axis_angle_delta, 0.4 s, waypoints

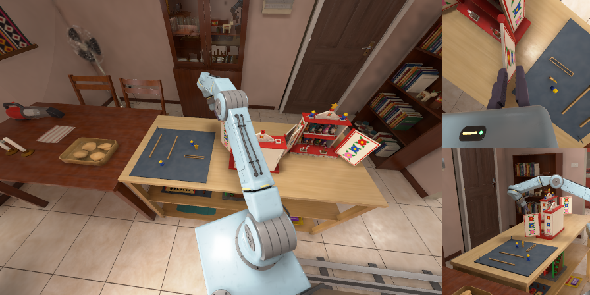R 644 -48 258, -54 -18 -82, -37 93 4, 15. Base. Head -19 49. Camera 14 159 771, 62 -21 -76, -32 -95 0

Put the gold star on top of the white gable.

position: 0.5 4.3 -1.2; rotation: 0.36 -0.28 0.89 15.7; gripper: 2.0
base: 0.0 0.0 0.0
